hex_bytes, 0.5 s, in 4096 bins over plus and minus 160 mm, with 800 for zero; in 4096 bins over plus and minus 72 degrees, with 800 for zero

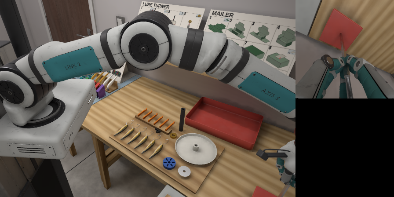R 410 523 355, 15 99 9, 86 -17 48, 5, tips 0 -7 145, 8 -1 149, 7 10 146, -8 10 147, -9 -2 147. Base. Camera 1561, 0 56 83, 100 1 0

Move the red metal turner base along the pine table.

80080D7B3800800800CCD8008008008008008007F57FF7F47F57F57F480C7F4801800800800
